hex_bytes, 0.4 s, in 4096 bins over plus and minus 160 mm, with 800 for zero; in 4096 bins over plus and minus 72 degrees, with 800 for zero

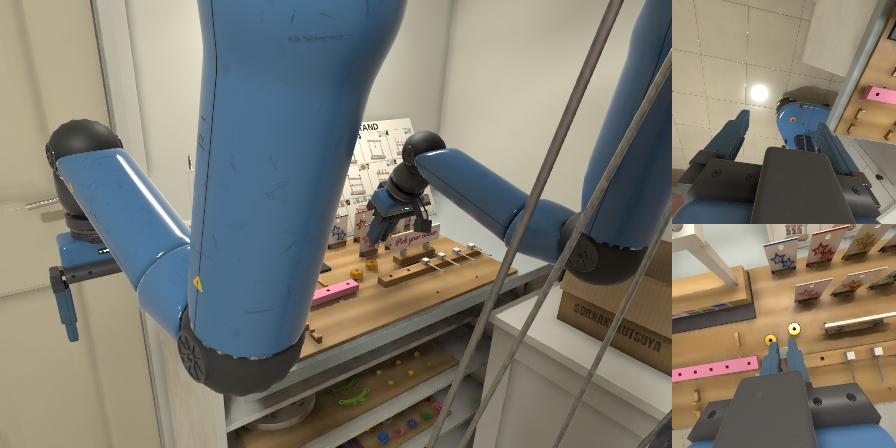R 94 372 871, -27 87 41, 83 -1 56, 13. L -287 351 527, 0 100 0, 82 0 57, 94. Base. Camera 483, 1 37 93, 100 -2 0

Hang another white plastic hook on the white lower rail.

A71448746800800800FFF800800800800800800000800800800
